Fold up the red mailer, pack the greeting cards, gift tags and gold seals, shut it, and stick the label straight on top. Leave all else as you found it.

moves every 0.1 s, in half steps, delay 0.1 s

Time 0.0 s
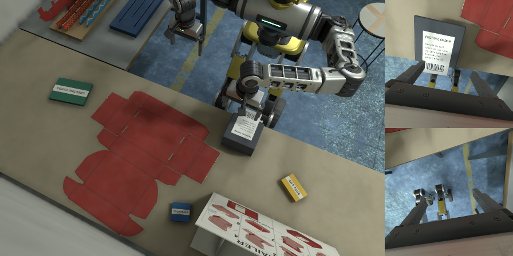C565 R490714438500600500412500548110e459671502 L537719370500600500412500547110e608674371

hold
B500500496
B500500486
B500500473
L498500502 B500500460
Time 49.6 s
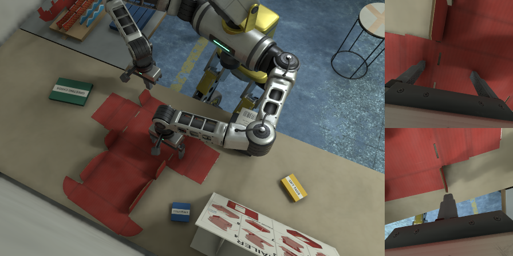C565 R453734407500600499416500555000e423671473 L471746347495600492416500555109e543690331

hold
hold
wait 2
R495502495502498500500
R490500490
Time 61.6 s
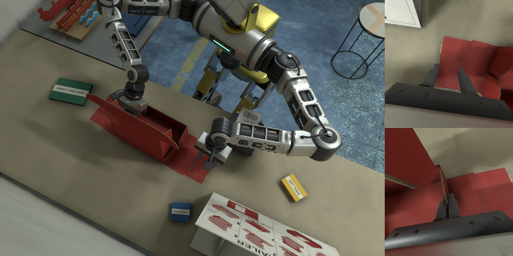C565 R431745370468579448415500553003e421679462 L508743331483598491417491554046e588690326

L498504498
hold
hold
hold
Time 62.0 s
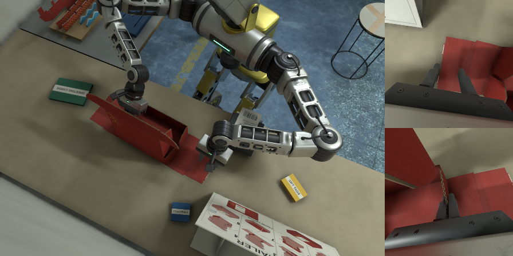C565 R431745370468579448415500553003e421679462 L508744331483598491417491554046e588690326

hold
hold
L498500500
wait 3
L500510502500498500500
L501518506498498500500e502496500
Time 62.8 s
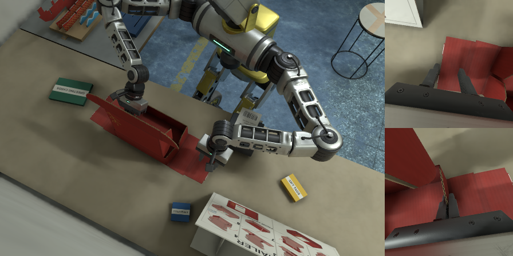C565 R431745370468579448415500553003e421679462 L508744331483598491416491554046e588690326

L501518504
L498510500
L494506501
L489506504
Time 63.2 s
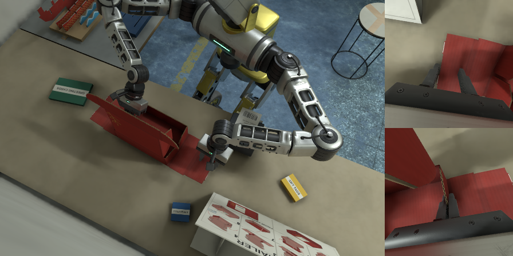C565 R431745370468579448415500553003e421679462 L508746332483598489416492554047e588689326

L487506506
L486506508502500500500
L487502506
L489496504
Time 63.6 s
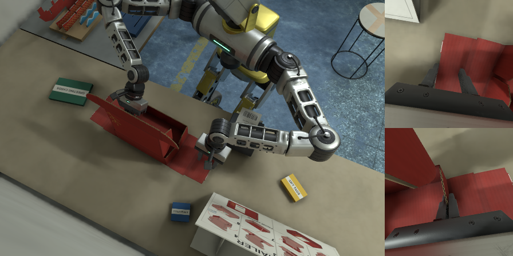C565 R431745370468579448415500553003e421679462 L507746333485598489416493553049e586689326

L487486506
L484476507
L482470509502500502507
L477468512
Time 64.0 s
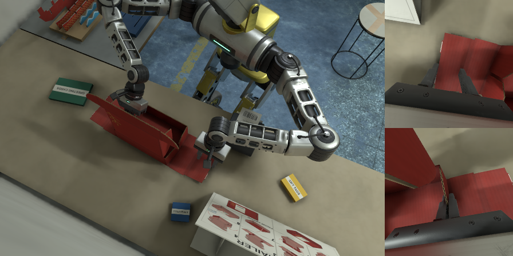C565 R430745370468579448415500553003e421679462 L507742333486598489415494553049e585688326

L473470515503502505500
L468472519
L466478520
L466486520
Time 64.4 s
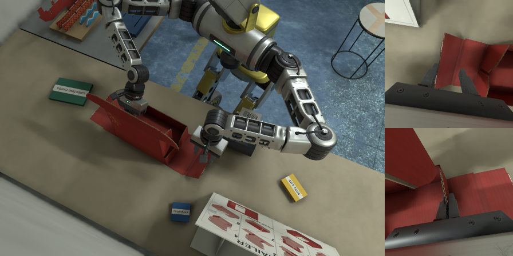C565 R430745370468579448415500553003e421679462 L503734336486598488416494553049e580684326

L475506516502500502500
L484524509500500498490
L487528506
L486526508506502503460
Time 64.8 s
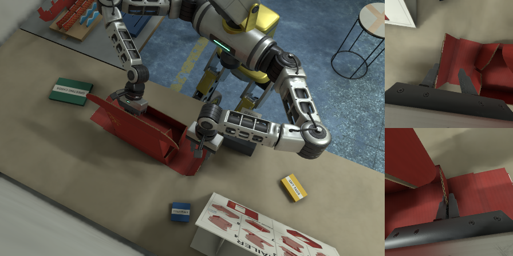C565 R430745370468579448415500553003e421679462 L500735337488598487416497554040e576683326

L494508501501500504460
hold
L498502498
hold
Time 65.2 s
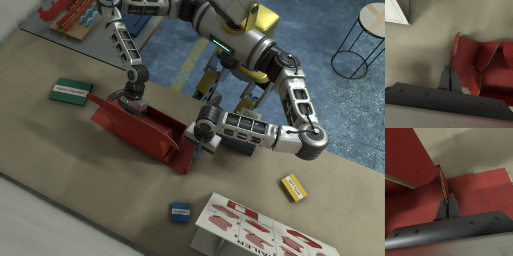C565 R430745370468579448415500553003e421679462 L499736338486598488416495553002e576684326

hold
L498498498
L498482500
L496464501
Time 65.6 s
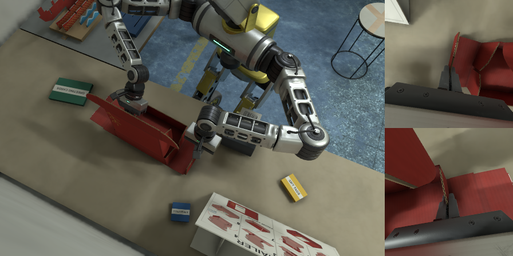C565 R430745370468579448415500553003e421679462 L499734338486598488415494553002e576683326

L489454504499502496500
L482450509497502493500
L473452515495500493500e455464510
L466456520496500491500e447460515
